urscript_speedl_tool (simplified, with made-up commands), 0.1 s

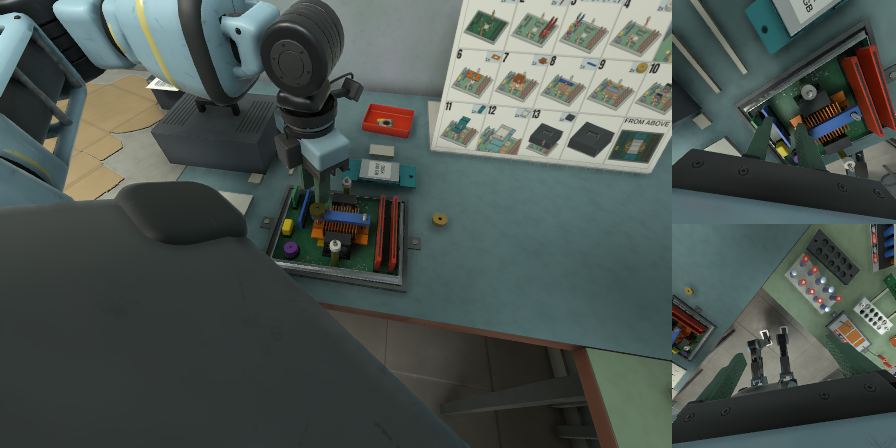R 306 83 -28, 0 100 0, 73 0 -69, 110. L -34 333 311, -1 100 0, 58 1 -81, 32. Base. Head 43 54. Camera 399, 0 81 59, 100 0 0

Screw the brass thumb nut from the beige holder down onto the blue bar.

right: speedl(in_tool([0.000, 0.000, 0.000, 0.00, 0.00, 0.00]), a=5)
right: rq_move(0)
left: speedl(in_tool([0.005, 0.090, 0.000, 0.00, 0.00, 0.00]), a=5)
left: rq_move(180)
set_base([0.000, 0.000, 0.00])
set_head([0.00, 0.00])
